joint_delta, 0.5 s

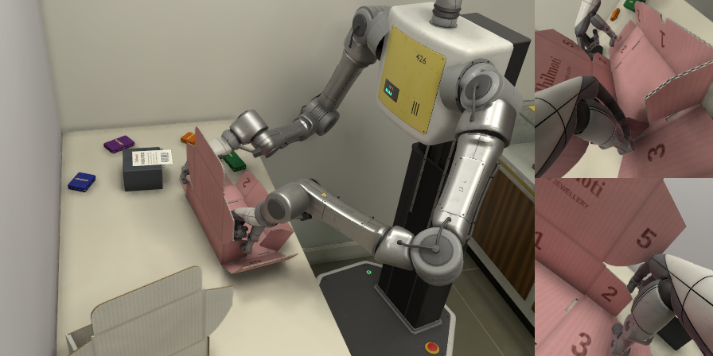R joints 4 22 -24 111 -9 -51 35, 620 -228 48, 41 3 -91, 91 7 41, 34, tips 14 16 125, 16 86 126, 7 47 80, -11 43 71. L joints 40 39 -58 109 48 -52 -20, 605 63 44, 30 4 -95, -13 99 0, 0, tips 19 -44 121, 20 -58 123, 7 -49 68, -11 -46 61. Torso joints 774. Base. Camera 1066 1034 1037, -39 -72 -58, -90 43 7

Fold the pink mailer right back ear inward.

R501491499486490507501501t500500500i500500500m500500500r500500500 L499499498496503502496500t504474486i505525482m500500500r500500500 B500500500
